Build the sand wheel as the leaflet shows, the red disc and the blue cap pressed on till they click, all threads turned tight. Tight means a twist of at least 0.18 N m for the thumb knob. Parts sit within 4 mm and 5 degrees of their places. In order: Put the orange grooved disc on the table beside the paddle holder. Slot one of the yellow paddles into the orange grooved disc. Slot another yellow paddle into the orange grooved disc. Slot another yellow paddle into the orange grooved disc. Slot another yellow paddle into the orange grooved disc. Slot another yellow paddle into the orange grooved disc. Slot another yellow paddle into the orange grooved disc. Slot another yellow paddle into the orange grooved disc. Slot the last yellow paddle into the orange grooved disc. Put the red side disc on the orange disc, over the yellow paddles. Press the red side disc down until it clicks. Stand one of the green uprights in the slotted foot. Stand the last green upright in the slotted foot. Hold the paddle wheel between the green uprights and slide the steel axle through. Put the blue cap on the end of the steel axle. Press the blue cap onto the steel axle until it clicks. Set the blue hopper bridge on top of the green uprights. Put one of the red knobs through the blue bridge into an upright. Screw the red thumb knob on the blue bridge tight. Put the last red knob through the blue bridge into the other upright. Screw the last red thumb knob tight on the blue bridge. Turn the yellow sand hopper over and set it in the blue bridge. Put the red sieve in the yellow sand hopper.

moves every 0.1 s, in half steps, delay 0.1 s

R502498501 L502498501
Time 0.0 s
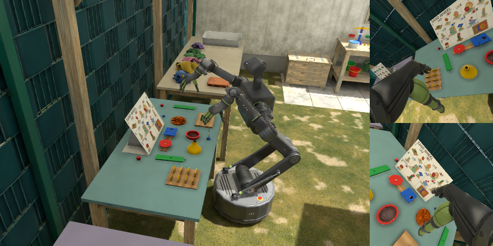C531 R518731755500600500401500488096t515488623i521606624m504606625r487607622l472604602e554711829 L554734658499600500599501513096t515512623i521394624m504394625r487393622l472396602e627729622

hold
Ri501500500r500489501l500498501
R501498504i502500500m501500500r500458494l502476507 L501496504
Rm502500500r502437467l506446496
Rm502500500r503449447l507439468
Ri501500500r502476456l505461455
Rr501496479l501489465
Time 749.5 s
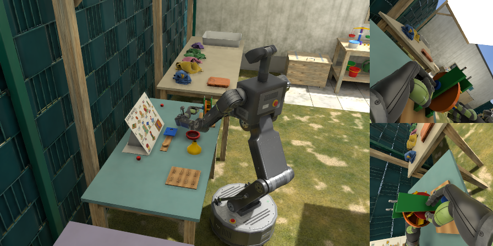C531 R567784787401503517516550585018t513528623i523557624m506565625r490540566l479539560e678765782 L540786792597497526526506404000t521456580i517452625m506456575r490460567l478462560e539767697

Ri499519503
Rt501501501i500519503
Ri500518503
Ri500519503
Ri500519503
Ri502519503
Ri503520504
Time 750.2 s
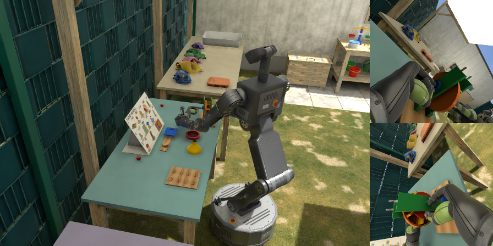C531 R567784787402503517516550585019t514529624i521562623m506565625r490540566l479539560e678765782 L540786792596497526526506404000t521456580i517452625m506456575r490460567l478462560e539767698

Li500502499
Ri503520504
hold
Ri503519503
Li501505498
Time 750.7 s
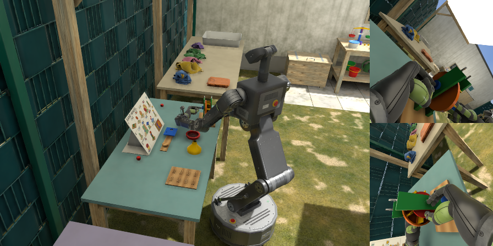C531 R567784787402503517516550585020t515529624i523564625m506565625r490540566l479539560e678765782 L540786792596497526526506404000t521456580i517450625m506456575r490460567l478462560e539767698

Li501506498
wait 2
Ri502517502
hold
Li501504498
Li501505498
Li501505498
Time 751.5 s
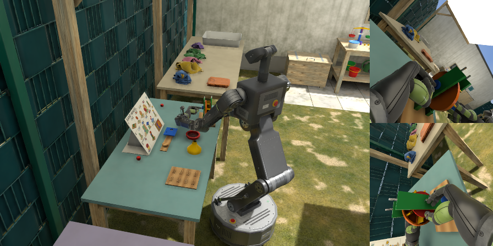C531 R567784787402503517517550585021t515529624i524565626m506565625r490540566l479539560e678765782 L540786792596497526526506404000t521456580i517453624m506456575r490460567l478462560e539767698

hold
Ri502516502 Li501505498
Li501506498
Ri501516502
hold
Li500503498
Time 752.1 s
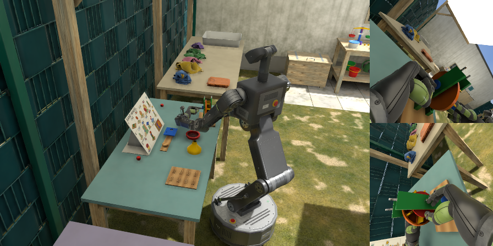C531 R567784787402503517517550585021t515529624i524565626m506565625r490540566l479539560e678765782 L540786792596497526526506404000t521456580i518457623m506456575r490460567l478462560e539767698

hold
Ri501515501 Li500500499
Li500498500
Li499497500
hold
Ri501514502 Li499497501
Ri501514503 Li499497501
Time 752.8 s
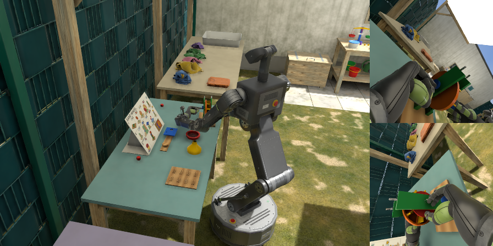C531 R567784787402503517516550585021t515529624i524565625m506565625r490540566l479539560e678765782 L540786792597497526526506404000t521457581i518456623m506456575r490460567l478462560e539767698

Ri501513503 Li499497501
R499502504 Li500499500
R501502504
R505502503 Li500499500
R510500499 Li499495501
R514500498i502512501
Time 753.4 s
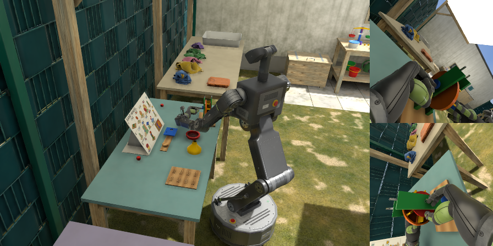C531 R567784787402503517516550585021t515529624i524566626m506565625r490540566l479539560e679765782 L540786792597497526526506404000t521456580i518456623m506456575r490460567l478462560e539767698

R514496498i501502500 Li499495502
R515496494i499490498 Li500498501
R511498493i499488498 Li500498501
R506498490501498502500
R500498485
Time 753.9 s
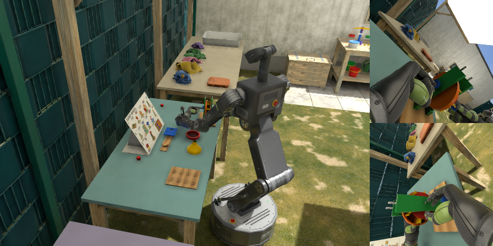C531 R570784786402504517517550585022t515529624i524568626m506565625r490540566l479539560e682765782 L541786792597497526526506404000t521456580i517452624m506456575r490460567l478462560e539767697

R498498476500498500500 Li499499500
R495496466500496500500
R493498458500496500500e485508492
R492498455500496500500
R491498451500494500500 Li500498501
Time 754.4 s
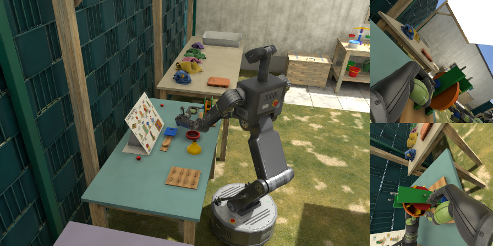C531 R569784779401503514514550585020t515529624i524565625m506565625r490540566l479539560e680767780 L541786792597497526526506404000t521456580i517454624m506456575r490460567l478462560e539767697

R491498451500494500500
R491498453500494500500
R491498453
R491498453501496502500
R491500453500494500500
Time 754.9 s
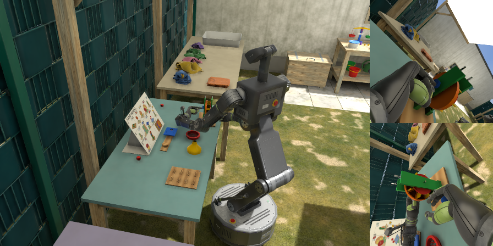C531 R566784766401504510510550586020t515529624i524565625m506565625r490540566l479539560e676771774 L541786792597497526526506404000t521456580i517452625m506456575r490460567l478462560e539767697

R489500459500494500500
R481498466500496500500e472506489
R471500477
R461500488
R457502495
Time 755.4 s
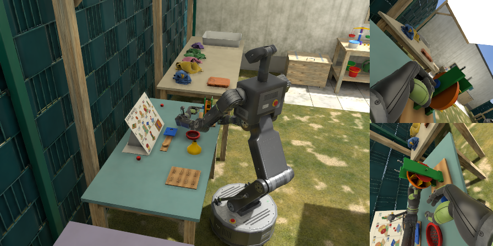C531 R561784756400503506507550586020t515529624i524565625m506565625r490540566l479539560e669774770 L541786792597497526526506404000t521456580i517452625m506456575r490460567l478462560e539767697

R455502495
R454500498
R454500498
R456502497e457496495
R456502497e455494495
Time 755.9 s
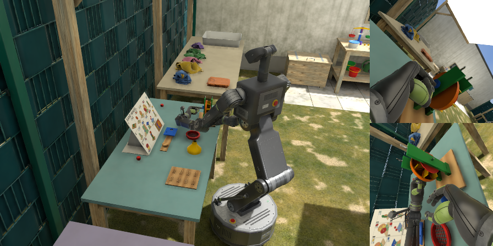C531 R548785755400503506507550586020t515529624i524565625m506565625r490540566l479539560e658774766 L541786792597497526526506404000t521456580i517452625m506456575r490460567l478462560e539767697

R458504499
R464508497499498498500
R477512498501498496500
R489518499500500492500
R498524501499500490500
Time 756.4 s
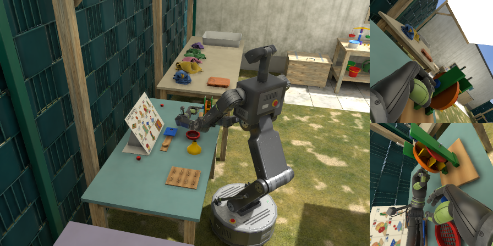C531 R537788754400505505507550587020t515529624i524565625m506565625r490540566l479539560e649773763 L541786792597497526526506404000t521456580i517452625m506456575r490460567l478462560e539767697

R500526500499500490500
R502526499499500490500
R501524498499500490500
R502520499500500492500
R502512499
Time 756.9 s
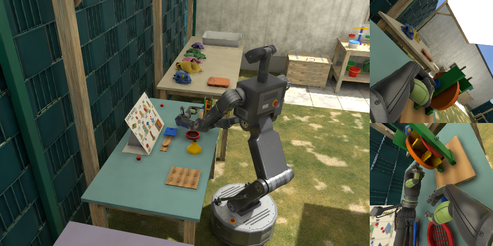C531 R536796754401514505512549586020t515529624i524565625m506565625r490540566l479539560e647774762 L541786792597497526526506404000t521456580i517452625m506456575r490460567l478462560e539767697

R502506499499500498500
R502502499499500498500
hold
hold
hold
hold
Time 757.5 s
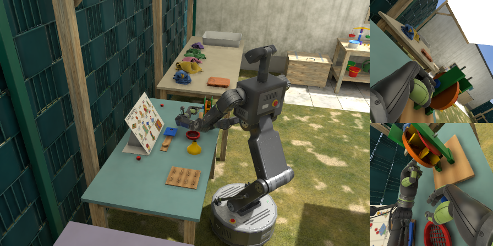C531 R536798755402517505513549586020t515529624i524565625m506565625r490540566l479539560e647774761 L541786792597497526526506404000t521456580i517452625m506456575r490460567l478462560e539767697

hold
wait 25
R504498499504500499500e495494505
R504498499505498497500
R502500499509498494500
R502502499512498491500
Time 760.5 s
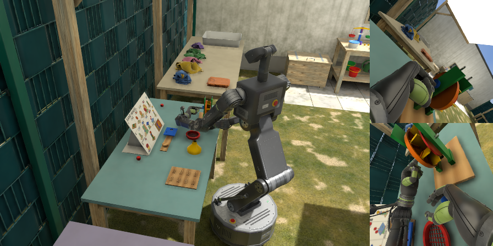C531 R536798754402519505513547588020t515529624i524565625m506565625r490540566l479539560e646773762 L541786792597497526526506404000t521456580i517452625m506456575r490460567l478462560e539767697

R501502498514496490500
R501504498514496490500
R501504498514496490500
R501502498515496488500
R501502498515496488500
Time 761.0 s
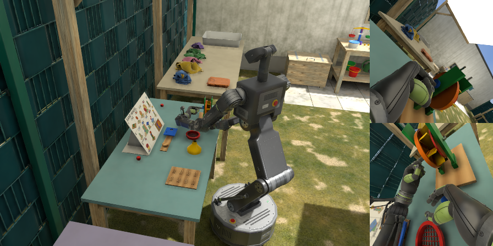C531 R536800754404528505514533593020t515529624i524565625m506565625r490540566l479539560e644772762 L541786792597497526526506404000t521456580i517452625m506456575r490460567l478462560e539767697

R501504498516496490500
R502504499514494492500
R502502499514494492500
R501504498516494491500e502506493
R501504496516492491500
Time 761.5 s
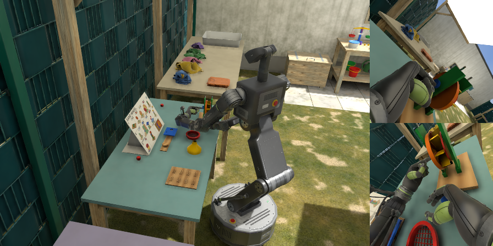C531 R536802754407536505512518598020t515529624i524565625m506565625r490540566l479539560e643771762 L541786792597497526526506404000t521456580i517452625m506456575r490460567l478462560e539767697

R503504497514492492500
R502502499515492494500e505502495
R501504498517492493500e508508485 Li500501500
R503504497516494491500
R503502497516494491500
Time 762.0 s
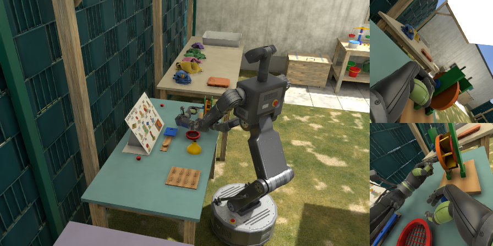C531 R536804753410543504505502600020t515529624i524565625m506565625r490540566l479539560e644773760 L541786792597497526526506404000t521456580i517452625m506456575r490460567l478462560e539767697

R501502498515492494500
R501502498515492494500
R501502498517492493500
R501502498515490494500
R503504497515490494500
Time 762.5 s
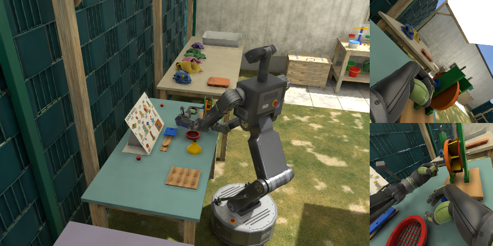C531 R536805753413548504498487599020t515529624i524565625m506565625r490540566l479539560e643772761 L541786792597497526526506404000t521456580i518453624m506456575r490460567l478462560e539767697

R504502499515492494500
R504502499515492494500
R503504497515490494500
R501504498515490494500
R502502499515490494500
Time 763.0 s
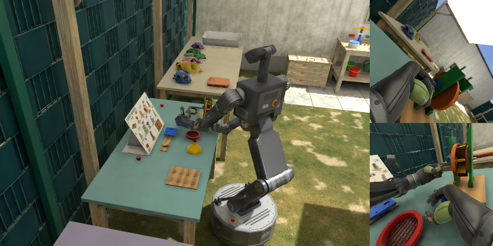C531 R537807752415553504488473596020t515529624i524565625m506565625r490540566l479539560e643771763 L541786792597497526526506404000t521456580i518453624m506456575r490460567l478462560e539767697

R501502498514492496500
R503500497510494497500
R503500497506496498500
R502500499504498499500
hold
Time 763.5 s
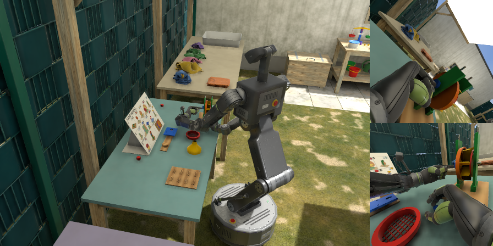C531 R537808752417555504481465592020t515529624i524565625m506565625r490540566l479539560e643770765 L541786792597497526526506404000t521456580i518453624m506456575r490460567l478462560e539767697

R502496499
hold
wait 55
R502494499 L500498500
R502490499 L494498502
R502484499e496494509 L488496503
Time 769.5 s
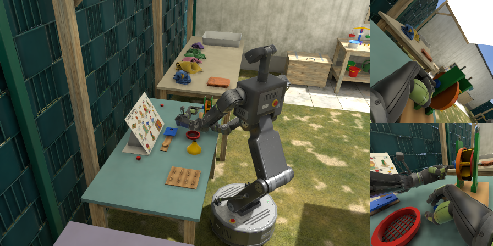C531 R536807752417556504481465592020t515529624i524565625m506565625r490540566l479539560e643770765 L541786792597497526526506404000t521456580i518453624m506456575r490460567l478462560e539767697

R502476499e497492511 L482496503
R504466499498500501500e502494514 L478498504
R510458499495500503500e509496516 L478498504
R522460498487500512500e524500519 L482496503
R537466498478500518500e540504518 L486496502
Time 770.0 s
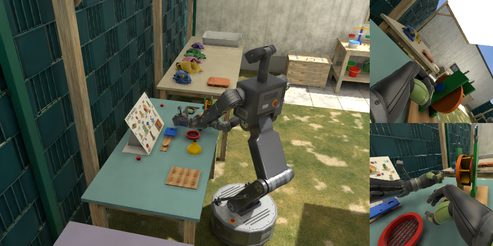C531 R537801751417555503481466592020t515529624i524565625m506565625r490540566l479539560e644769768 L535786793597497526526506404000t521456580i518453624m506456575r490460567l478462560e536762703

R555480498467500525500e560510517 L492496502
R565490497459500532500e574512513 L496496501
R570494498455500535500e577510510 L501496498
R571494495455500535500e576508506 L504496493502500501500
R571496493455500533500 L504496478504500501500
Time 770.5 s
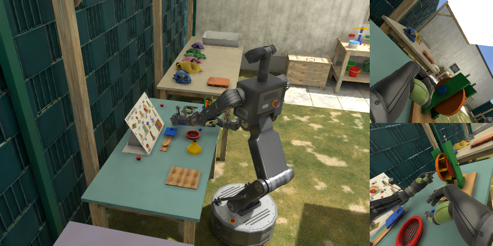C531 R551795751406532490487493599020t515529624i524565625m506565625r490540566l479539560e660771772 L532786794597497525526506404000t521456580i518453624m506456575r490460567l478462560e535759706

R569496494455500533500 L506492461509500502500
R569496494455502535500 L509488440514498505500
R567496495455502535500e561496496 L511486427518498504500e518542421
R562496494457500532500e551492499 L510486423518500504500
R557496495460500529500e545494498 L510488429516500504500
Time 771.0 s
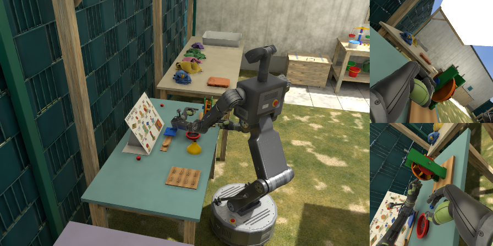C531 R569793749401495485484530594020t515529624i524565625m506565625r490540566l479539560e680772772 L534784782596497526526517405000t521456580i518453624m506456575r490460567l478462560e537768691

R544498494469500523500e532496496 L508490446513500503500
R528498497479500516500 L507494465509500502500
R514498498 L504496482506500500500
hold
R502498499 L502498499
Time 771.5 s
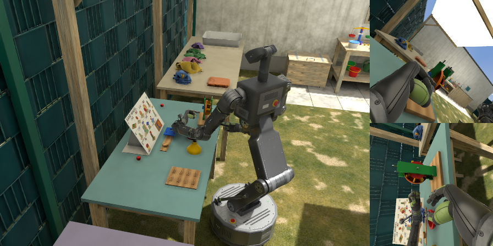C531 R579791748404474488477548584020t515529624i524565625m506565625r490540566l479539560e688771771 L535783769596497526526527407000t521456580i518453624m506456575r490460567l478462560e540772679

hold
Li500498500
Lt500500508i499490503
Lt498507528i497471505
Lt496531542i497453502
Lt495549535i499452497l501499500
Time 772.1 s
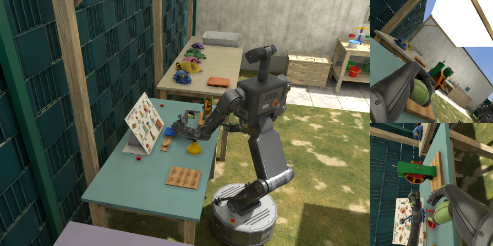C531 R580791748404474488477548584020t515529624i524565625m506565625r490540566l479539560e688771771 L535783769596496526526527407000t521456590i517443627m506456575r490460567l478462560e540772679

Lt496548516
Li500483496
Lt499513497
hold
hold
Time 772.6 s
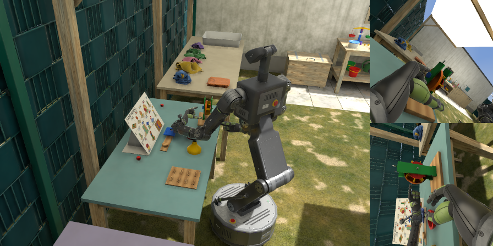C531 R579791748404474488477548584020t515529624i524565625m506565625r490540566l479539560e688771771 L535783769596496526526527407069t515510624i515396624m506456575r490460567l478461560e540772679

hold
Rt500496501i499506502m500496498
Rt500484502i497519503m499485486
Rt500469501i494532501m500478467
Rt500465498i495533497m501483460
Rt501474496i494522495m501494469
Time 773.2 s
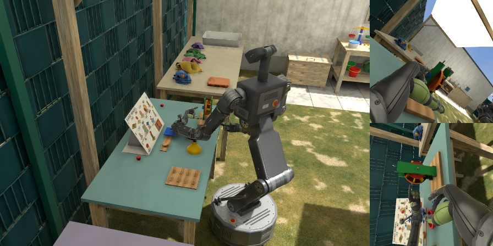C531 R579791748404474488477548584037t514514627i522584629m505549609r490540566l479539560e688771771 L535783769596496526526527407071t515513623i515396624m506456575r490460567l479461560e540772679

Rm501500484
Rm500500494
Rm500501495
hold
hold
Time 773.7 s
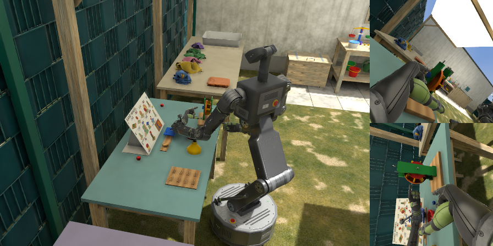C531 R579791748404474488477548584070t515488623i516604624m506543577r490540566l479539560e688771771 L535783769596496526526527407071t515513623i515396624m506456575r490460567l479461560e540772679

hold
Rt500516502i500491501 L503498497498502509500t500491501i500509501
Rt500518502i500488501 L504500493499504519500t500488501i500512501
Rt500516501i500489500 L503504489499506533500t500485501i500512500
Rt500512500 L505506486497508544500t500487500
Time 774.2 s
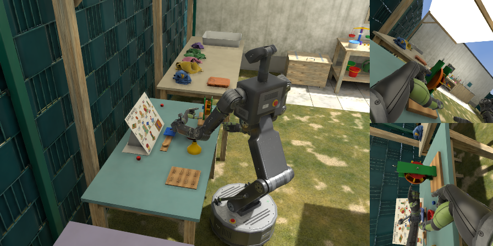C531 R579791748404474488477548584050t515503625i516593627m506544574r490540566l479539560e688771771 L536783768597506524522529407056t515503624i515407627m506456575r490460567l479461560e539771678

Rt499512500i499492499 L508506485496510553500t500487500i500508499
Rt499515500i499488500 L510506485497510557500t500487500i500512500
Rt500511500i500487500 L510508483497510557500t500488500i500513500e477484469
Rt500502500i500488500 L510510483497510557500t500490500i500512500
Rt500501500i500495500 L512508482497510557500t500498500i500503500r500500499
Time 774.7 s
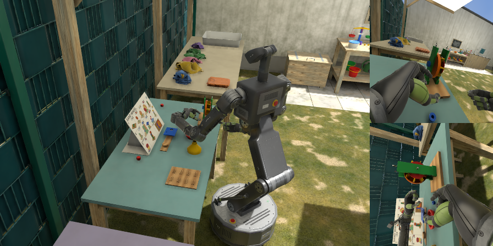C531 R579791748404474488477548584025t515521625i515578625m506544574r490540566l479539560e688771771 L537788764583554515497530405029t515484624i515423625m506456575r490460567l479461560e532766670

Rt500501500i500495500 L512508484497512557500t501490498i501511498m500500497r500500497l500500498
Rt501506499i501494499r500500499l500500499 L514510484496512555500t500498500i500502500m499500500r500500499l501500500
Rt500502500i500498500r500500501l501500500 L514510484497510557500t500501500
Rt501510498i501491498m500500499r500500499l500500499 L514512482497510557500t501492499i501509499m500500499r500500499l500500499e486482477
Rt500499500i499501500m500500501r500500501l500500501 L514512482496510555500t500501500i500499500m500500501r500500501l500500501
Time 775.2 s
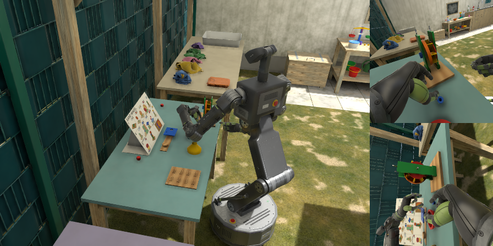C531 R579791748404474488477548584019t515523624i516571625m506544574r490540566l479539559e688771771 L538793759544590505474519405021t515479624i515429625m506456574r490460565l479461559e525760662

Rm500500501 L516514483496510553500t501491499i501508499m500500499r500500499l500500499
Rm500500501 L515512486497510551500t499504501i499494501m500500501r500500501l500500501
L510508489498506538500m500500501
L506504492498504525500r500500501
hold
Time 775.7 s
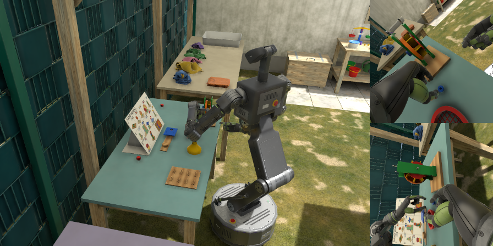C531 R580791748404474488477548584020t515523624i515571625m506544575r490540567l478539560e688771771 L539796755503600501462502407018t515477624i515429625m506457574r490460566l478461559e523757659

Rr500500499 L502500499
L502498499500500500500
L502498499
L502500499
L502508499
L502518499
L502530499
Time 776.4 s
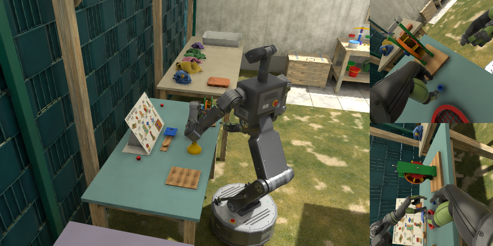C531 R579791748404474488477548584020t515522624i515571625m506544575r490540566l478539560e688771771 L539798755500600500461500408020t515478624i515428625m506457575r490460566l478461560e523758659

L502540499
L502538499
L502532499
L502522499
L502512499
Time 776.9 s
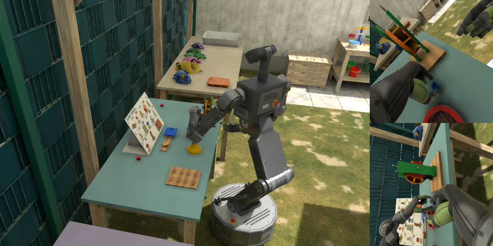C531 R579791748404474488477548584020t515522624i515571625m506544575r490540566l478539560e688771771 L539807755500600500461500408020t515478624i515428625m506457575r490460566l478461560e526760659

hold
L500500500
hold
L502498499
Lt500494500i500505500
hold
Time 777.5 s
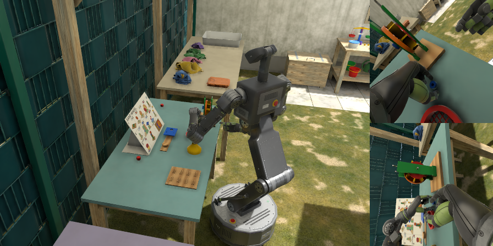C531 R579791748404474488477548584020t515522624i515571625m506544575r490540566l478539560e688771771 L539809755500600500461500408020t515478624i515428625m506457575r490460566l478461560e527761659

Li500505500
Lt500496500i500505500
Lt500496500i500505500
Lt500496500i500505500
Lt500496500i500506500
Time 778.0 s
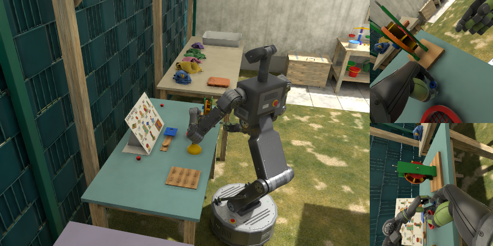C531 R580791748404474488477548584020t515522624i515571625m506544575r490540566l478539560e688771771 L539809755500600500461500408009t515470624i516435626m506457574r490460566l478461560e527761659

Lt500498499i500503499
Lt500494498i501507498m500500498r500500498l501500498
Lt500491497i501508497m500500497r500500497
Lt501491498l501499497
Lt501491498i501509498m500500497r500500497
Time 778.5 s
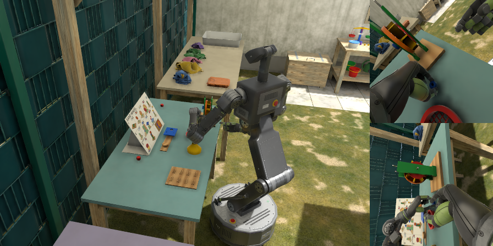C531 R580791748404474488477548584020t515522624i515571625m506544575r490540566l478539560e688771771 L539809755500600500461500408007t515469624i515438626m506456573r490460564l479461558e527761659

Lm500500497r500500497l501500498
Lm500500497l500500498
Lm500500497r500500497l500500498
hold
Lm500500497r500499497l500499498
hold
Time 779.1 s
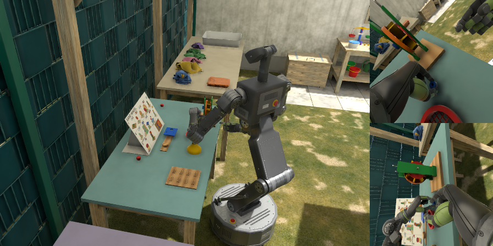C531 R580791748404474488477548584020t515522624i515571625m506544575r490540566l478539560e688771771 L539809755500600500461500408007t515469624i515438626m506456567r490460559l479460554e527761659

Lm500500497r500499498l500499498
hold
Lm500500497r500499499l500499498
hold
L500498500
Lm500499499r499499499
hold
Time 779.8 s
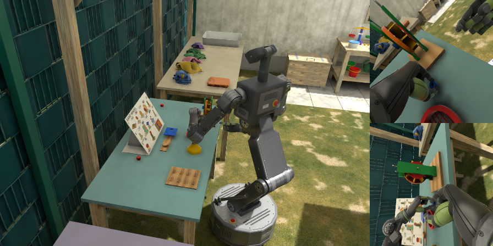C531 R580791748404474488477548584020t515522624i515571625m506544575r490540566l478539560e688771771 L539809755500600500461500408007t515469624i515438626m506456563r490458557l478458551e527761659

hold
L502492499
L502484499
L502468499
L502454499
L501444498503502495500
